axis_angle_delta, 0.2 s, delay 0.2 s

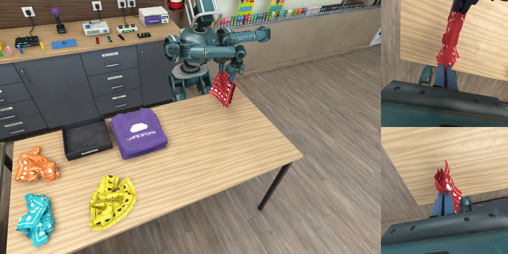R 451 22 269, -10 -1 -99, 0 -100 1, 3. L 328 23 268, 11 0 -99, -1 -100 0, 4. Base. Camera 1435 -786 1102, -61 34 -72, 43 90 6

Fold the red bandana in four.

right position: 0.1 3.6 -3.5; rotation: 0.44 -0.73 -0.52 0.2; gripper: 0.0
left position: 0.1 3.7 -3.5; rotation: 0.34 0.94 0.09 0.1; gripper: 0.6
base: 0.0 0.0 0.0
